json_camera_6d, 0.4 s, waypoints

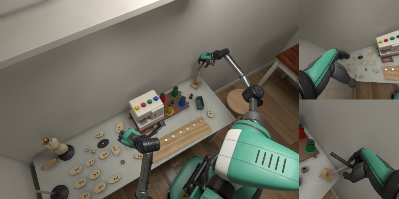R 408 -269 1520, 2 46 89, -78 -54 30, 22, tips 15 21 124, 15 72 125, 6 43 74, -10 40 66, -22 40 59. L -68 192 913, 4 48 88, 79 52 -32, 96, tips 15 12 123, 21 -106 124, 4 -106 125, -13 -107 122, -28 -104 102. Base. Camera 1507, -4 -48 -88
{"right": {"position": [0.408, -0.269, 1.520], "rotation": [-0.619, 0.703, -0.350, -0.785, -0.542, 0.301], "gripper": 0.022, "thumb": [0.015, 0.021, 0.124], "index": [0.015, 0.072, 0.125], "middle": [0.006, 0.043, 0.074], "ring": [-0.010, 0.040, 0.066], "little": [-0.022, 0.040, 0.059]}, "left": {"position": [-0.068, 0.192, 0.913], "rotation": [0.611, -0.705, 0.359, 0.791, 0.523, -0.318], "gripper": 0.096, "thumb": [0.015, 0.012, 0.123], "index": [0.021, -0.106, 0.124], "middle": [0.004, -0.106, 0.125], "ring": [-0.013, -0.107, 0.122], "little": [-0.028, -0.104, 0.102]}, "base": [0.000, 0.000, 0.000]}

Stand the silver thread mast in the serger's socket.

{"right": {"position": [0.408, -0.268, 1.521], "rotation": [-0.619, 0.703, -0.351, -0.785, -0.540, 0.303], "gripper": 0.012, "thumb": [0.015, 0.028, 0.124], "index": [0.015, 0.064, 0.126], "middle": [0.006, 0.044, 0.074], "ring": [-0.010, 0.040, 0.066], "little": [-0.021, 0.039, 0.059]}, "left": {"position": [-0.069, 0.192, 0.913], "rotation": [0.611, -0.705, 0.360, 0.791, 0.523, -0.318], "gripper": 0.096, "thumb": [0.015, 0.012, 0.123], "index": [0.021, -0.106, 0.124], "middle": [0.004, -0.106, 0.125], "ring": [-0.013, -0.107, 0.122], "little": [-0.028, -0.104, 0.102]}, "base": [0.000, 0.000, 0.000]}
